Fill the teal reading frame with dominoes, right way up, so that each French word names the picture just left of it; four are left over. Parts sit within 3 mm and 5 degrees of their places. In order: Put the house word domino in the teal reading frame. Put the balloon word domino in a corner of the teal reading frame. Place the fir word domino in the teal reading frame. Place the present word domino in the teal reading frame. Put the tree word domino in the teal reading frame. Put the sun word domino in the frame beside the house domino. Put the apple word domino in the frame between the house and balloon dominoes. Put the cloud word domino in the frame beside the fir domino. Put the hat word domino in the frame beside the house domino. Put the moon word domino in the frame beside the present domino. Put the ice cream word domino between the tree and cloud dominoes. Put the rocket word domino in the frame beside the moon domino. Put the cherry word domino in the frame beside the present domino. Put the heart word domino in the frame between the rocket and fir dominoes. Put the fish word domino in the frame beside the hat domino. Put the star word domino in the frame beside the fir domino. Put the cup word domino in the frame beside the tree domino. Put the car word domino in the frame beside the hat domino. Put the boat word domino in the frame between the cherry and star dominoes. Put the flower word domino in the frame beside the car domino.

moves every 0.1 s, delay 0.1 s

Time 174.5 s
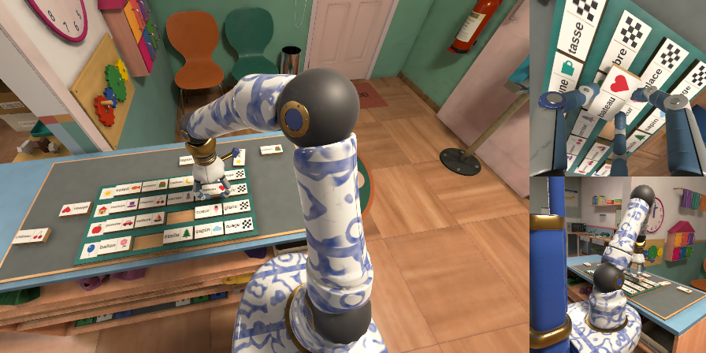C552 R457650349500600500515500401046t500464647i522518644m478517644e513546309

R453507469500498500500
R461507473
R473506480500499501500
R485505489
R493503496
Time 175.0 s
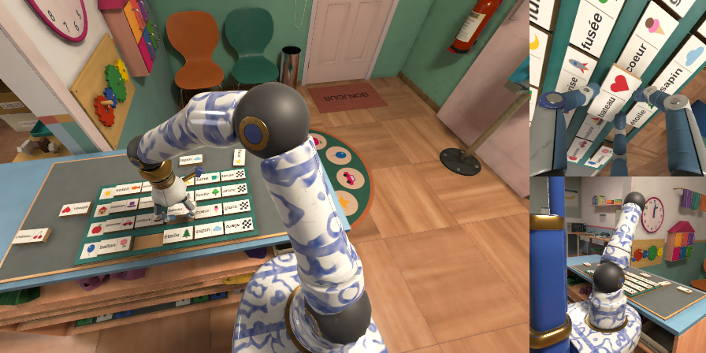C552 R436653335500600500517500401046t500464647i522518644m478517644e502550310

R498501499
hold
hold
hold
R501503500500500501500
R501506501
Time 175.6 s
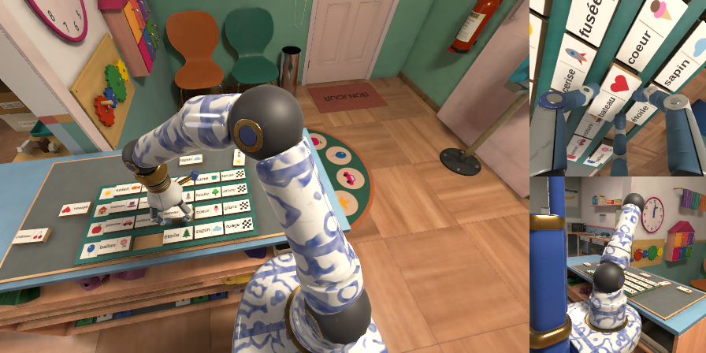C552 R435654335500600500517500401046t500464647i522518645m478517644e501550310

R500508501500499501500
R500509500500499501500
R501508500
R501506500
R500503500
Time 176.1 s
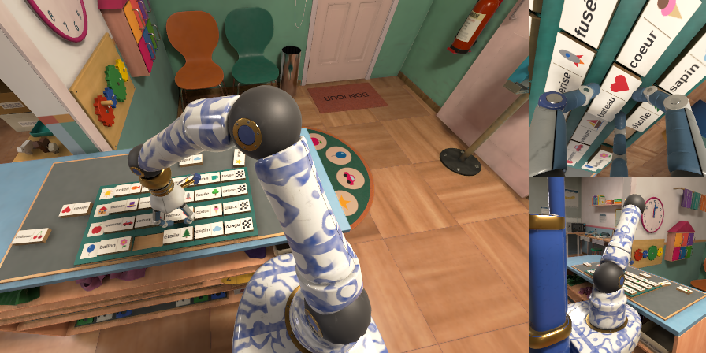C552 R435658335498600500518501402046t500464647i522518644m478517644e501551311

R500501500
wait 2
Rt500510497i497494499m503494499
R500499500t500504498i503498500m497498500
Rt500497500i510502502m490502502
Rt500495500i512503502m488503502
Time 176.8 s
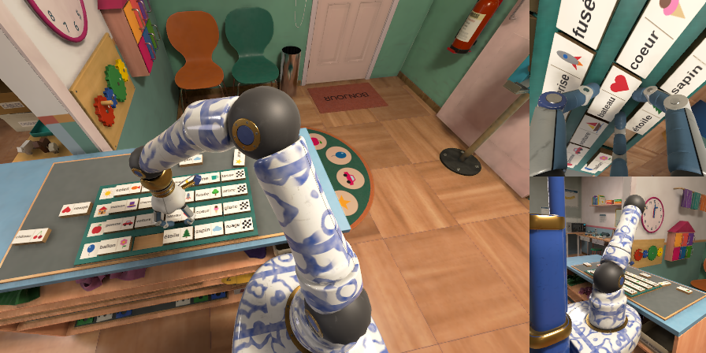C552 R435659335498600500518501402050t500463646i525518645m475518645e501552311

Ri513503502m487503502
R500499500t500497500
R500497500t500499500i506501500m497501500
R501495500i503501500
R501491500i499500500m501500500
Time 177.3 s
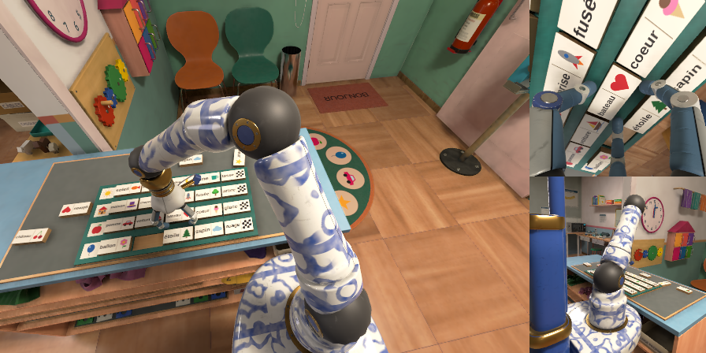C552 R435658335498600500518501402068t500459647i538521647m463521647e501551311

R502487502500502500500
R505485509500507500500i498499500
R510486517500513500500
R517489530499522500500
R523492541499530500500i499500500
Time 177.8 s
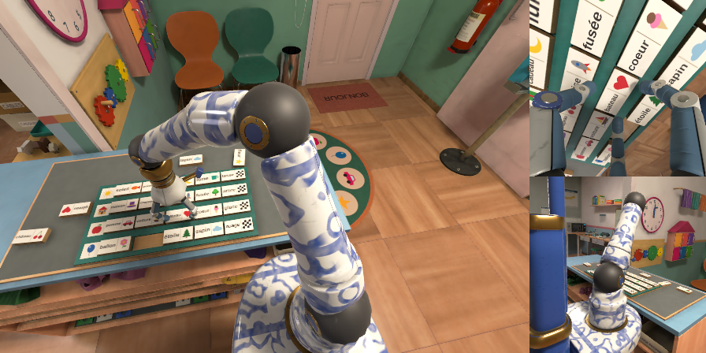C552 R438651340498600501504501400067t500459647i536521647m464521647e505549310

R528496547499536499500
R530499550499538499500
R530500552500539499500
R530500552500539499500
R530500551500539499500
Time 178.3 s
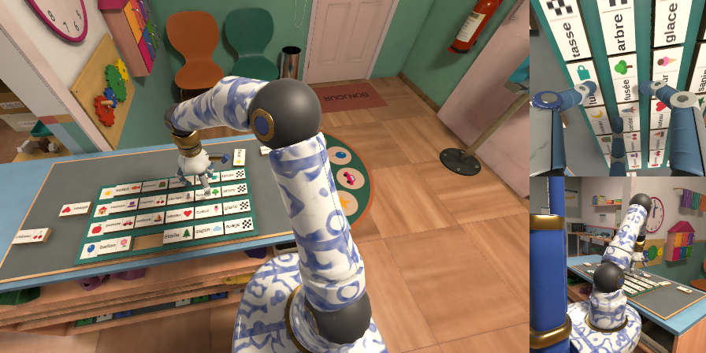C552 R454650366499600500440499420067t500459647i536521647m464521647e508552317

R531501552500539500500
R530504551500539500500
R529508549500537499500
R525510543500532499500
R521510534501526499500
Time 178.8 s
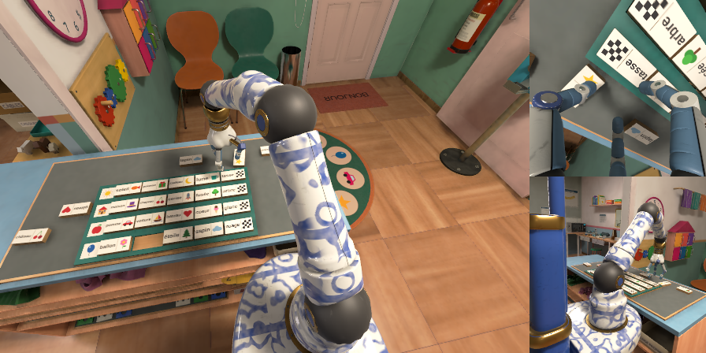C552 R470652392500600499403500477067t500459647i535521647m464521647e509562328

R513508522501517500500
R506505511501508500500
R502502504501503500500
hold
R500500499
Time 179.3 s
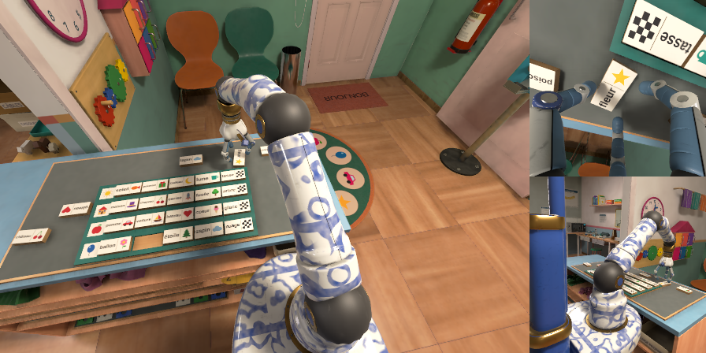C552 R475655401500600500400500500067t500459647i535521647m464521647e509566331

hold
R500500500
R500503500
R500507500500499500500
R500510500
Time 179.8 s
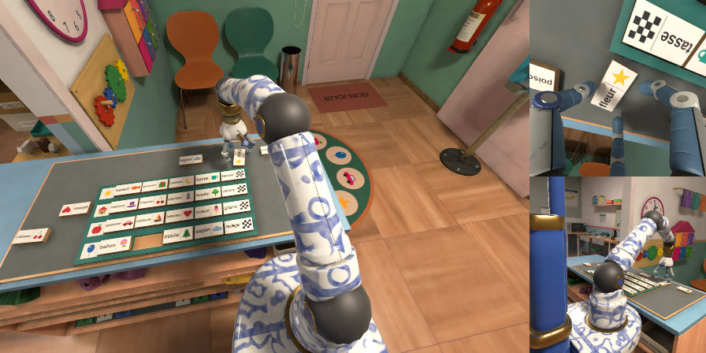C552 R475656400500600500400500499067t500459647i535521647m464521647e509567332

R500511500e495504501
R500510499
R500507499
R500503500
hold
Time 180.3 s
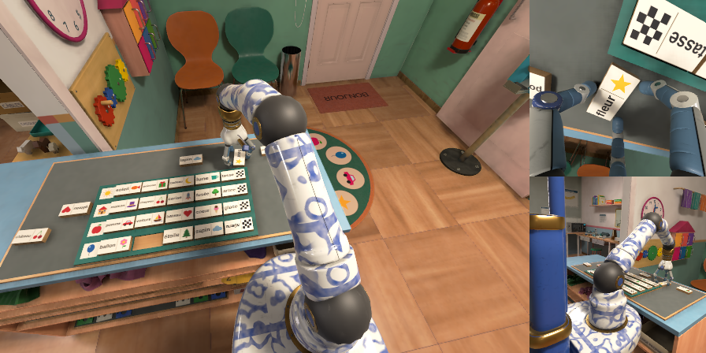C552 R475661400500600500400500499067t500459647i535521647m464521647e507568332

hold
Rt500503500i497498500m503498500
Rt500508500i492495500m507496500
Rt500512500i489494500m511494500
Rt500509500i490494500m510494500
Rt500503498i497497498m503497498
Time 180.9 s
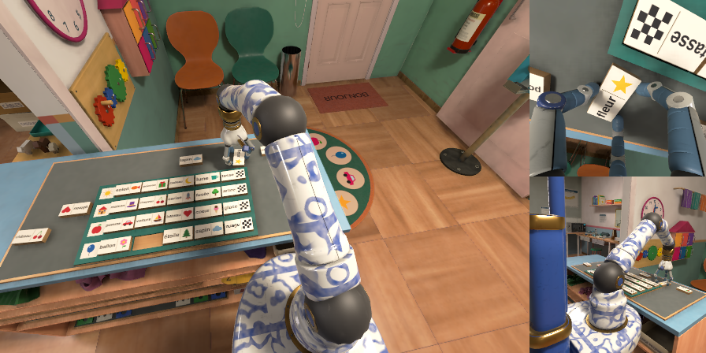C552 R474661400500600500400500499053t500464648i528518648m472519648e507568332

Rt500508497i494493496m506493496
Rt500512496i491491495m509491495
Rm508492496
Rt500515496i491490496m508491497
R500496500t500514496i493490497m506491498
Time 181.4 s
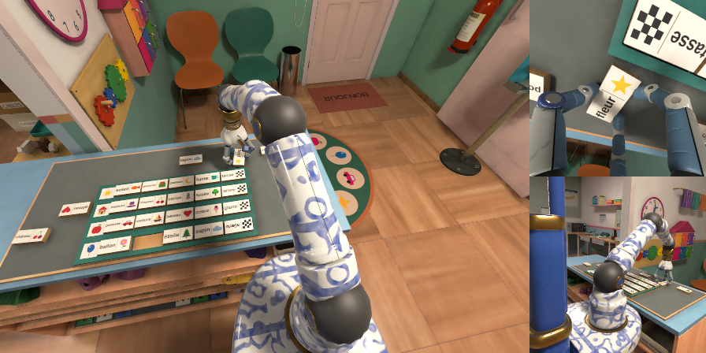C552 R474661400500600500400500498049t500463647i525517645m475517645e507568332

R500492500
R500487500
R499483498500499500500i494489497m505490497
R495481491500495500500
R489481483500490500500
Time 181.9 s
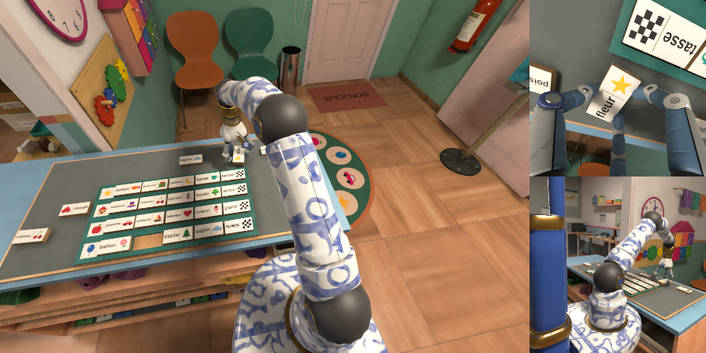C552 R474655400500600500400500497048t500463647i525516645m475516645e508564330

R480485471500483500500i490493496m510493496
R473490461500477500500
R469495453500474500500
R467498450500472500500t500514496i494492497m506492497
R466499449499471500500
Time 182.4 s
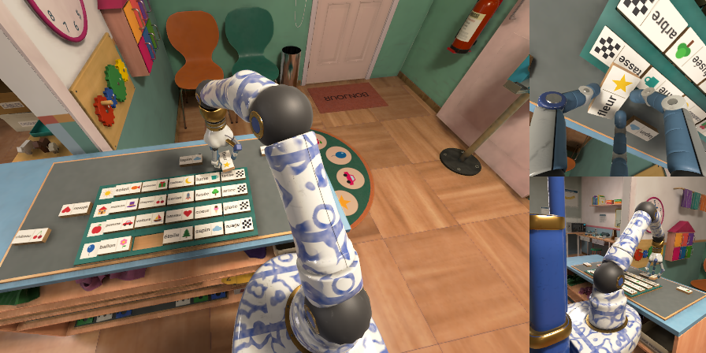C552 R461649381500600501408500461041t500465646i518517644m481517644e506555319

R466500449499471499500
R466500449500471500500
R466500450500471500500
R467499450499471500500
R466499450499471500500
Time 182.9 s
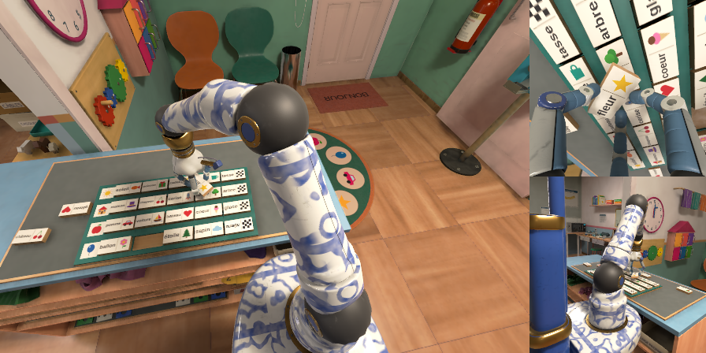C552 R443649354500600501442501419040t500465646i518516644m482516644e502551310

R466500449500471500500
R467501449500471500500
R467503450499471500500
R468505452499472501500
R472508458499476501500
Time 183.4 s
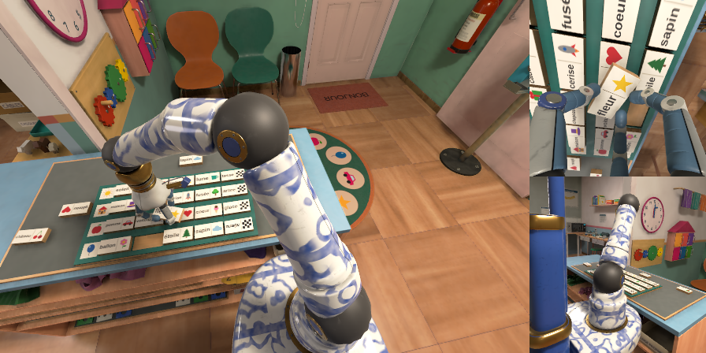C552 R423651325500600500497500400040t500465646i518516644m482516644e494552305

R478508466500481500500
R486506479500488500500
R493504489500494501500
R498502496
R499501499
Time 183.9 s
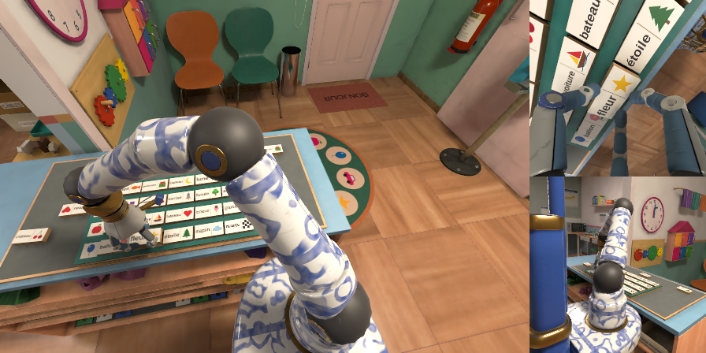C552 R416654314500600500517500401040t500465646i518516644m482516644e488554304

hold
hold
R501502502495499500500
R500504503492499499500
R500506503493500499500
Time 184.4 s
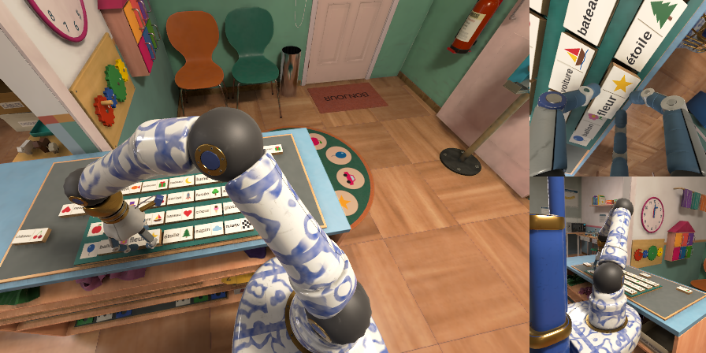C552 R416655315500600496518496402040t500465646i518516644m482516644e488556307

R500507501495500500500
R500506500
R500505500
hold
hold
